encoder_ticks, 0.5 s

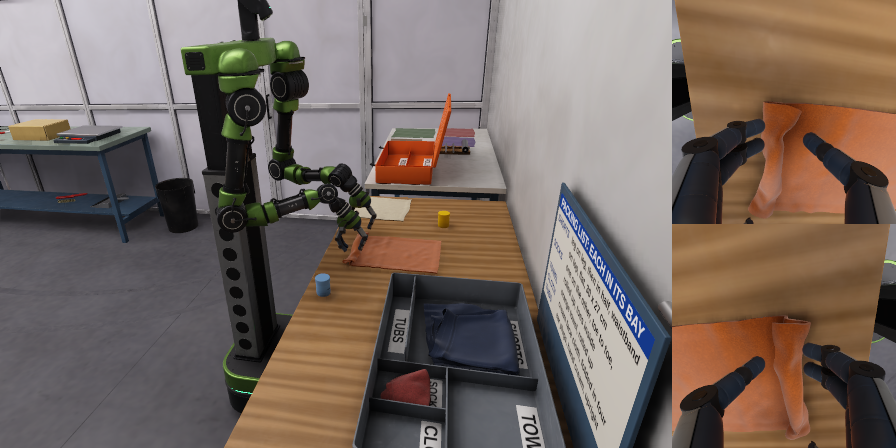R joints -29 -21 121 -21 -62 -143, 384 -89 63, 7 7 -99, -100 5 -7, 41, tips 0 -29 146, 12 28 147, -12 28 146. L joints -27 -20 121 -20 -61 -145, 390 95 63, 7 -6 -100, 100 5 7, 41, tips 0 30 145, 12 -29 146, -12 -28 146. Torso joints 678. Base. Camera 684 -1526 849, -22 88 -42, 97 22 -5
1718,1815,3425,1804,1348,422,41,0,-29,146,12,28,147,-12,28,146,1736,1819,3423,1816,1353,395,41,0,30,145,12,-29,146,-12,-28,146,678,0,0,2048

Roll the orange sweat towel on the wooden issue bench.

1670,1786,3404,1725,1363,503,29,0,-23,146,12,22,147,-12,23,146,1700,1799,3398,1755,1362,458,30,0,23,145,12,-23,146,-12,-23,146,678,0,0,2048
